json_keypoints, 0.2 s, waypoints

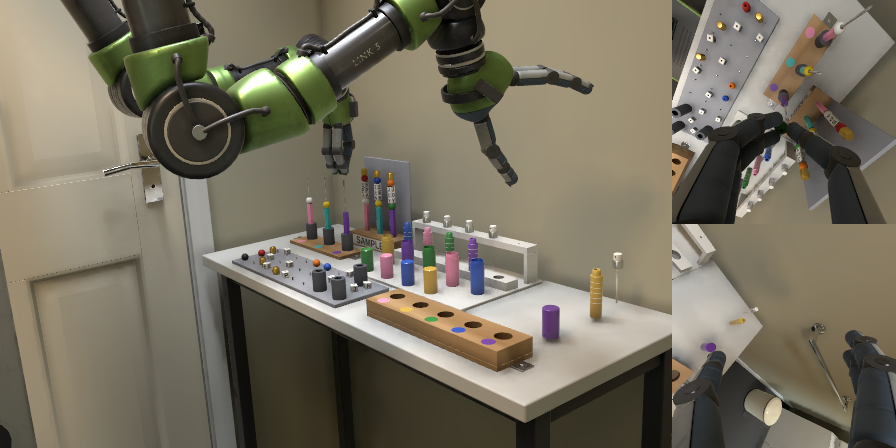R 578 -349 300, 78 -24 -58, 47 -39 79, 126, tips 0 -75 146, 12 74 147, -12 74 147. L 653 223 189, 1 0 -100, 87 49 1, 4, tips 0 11 146, 12 -10 146, -12 -11 147. Base. Camera -174 -952 416, 55 80 -24, 81 -58 -7
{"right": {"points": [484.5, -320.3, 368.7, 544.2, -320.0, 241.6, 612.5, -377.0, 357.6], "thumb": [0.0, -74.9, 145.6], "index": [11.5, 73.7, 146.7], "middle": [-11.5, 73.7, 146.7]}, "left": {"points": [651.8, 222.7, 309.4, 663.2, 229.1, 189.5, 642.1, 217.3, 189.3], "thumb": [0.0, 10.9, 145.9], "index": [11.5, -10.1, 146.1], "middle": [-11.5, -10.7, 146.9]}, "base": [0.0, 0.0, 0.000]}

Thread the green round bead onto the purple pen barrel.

{"right": {"points": [484.3, -320.2, 368.9, 544.0, -320.0, 241.8, 612.3, -377.0, 357.7], "index": [11.5, 73.6, 146.8], "middle": [-11.5, 73.6, 146.8]}, "left": {"points": [653.7, 223.9, 297.5, 666.7, 231.7, 178.1, 649.3, 222.0, 177.2], "thumb": [0.0, 6.0, 143.7], "index": [11.5, -6.9, 144.7], "middle": [-11.5, -7.9, 145.4]}, "base": [0.0, 0.1, 0.000]}
